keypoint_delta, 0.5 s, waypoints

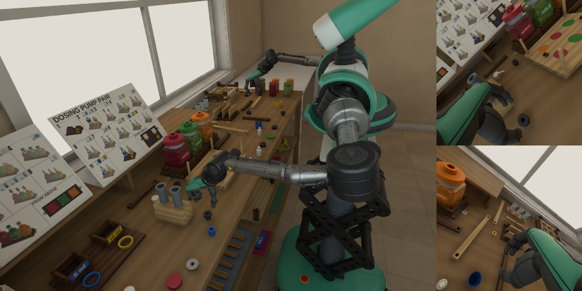R 149 462 1392, 1 100 1, -83 0 56, 32, tips 16 23 125, 23 70 126, 6 70 126, -10 40 66, -22 39 60. L -105 588 680, 1 100 1, 80 -1 -60, 53, tips 15 -13 125, 24 -80 126, 6 -81 125, -10 -40 66, -22 -39 59. Base. Camera 670, -5 48 87, 99 10 0

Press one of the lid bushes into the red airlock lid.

R500500500497500503504500498t500500500i501500500r500500500l500500499 L500515499496500503503500498t500497500i500503500m500502500r500499500l500500500 B500500501
